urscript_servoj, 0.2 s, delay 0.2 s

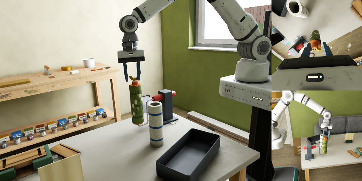R joints 14 36 85 0 59 -82, 642 -150 262, 0 0 -100, 93 -37 0, 42. Torso joints 570. Base. Camera 1001 632 467, -41 -86 -29, -89 45 -8
servoj([0.2519, 0.6241, 1.4865, -0.0021, 1.0310, -1.4375])
rq_move(158)
set_torso([0.570])
set_base([0.000, 0.000, 0.0000])

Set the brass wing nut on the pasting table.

servoj([0.2706, 0.5991, 1.5319, -0.0019, 1.0103, -1.4516])
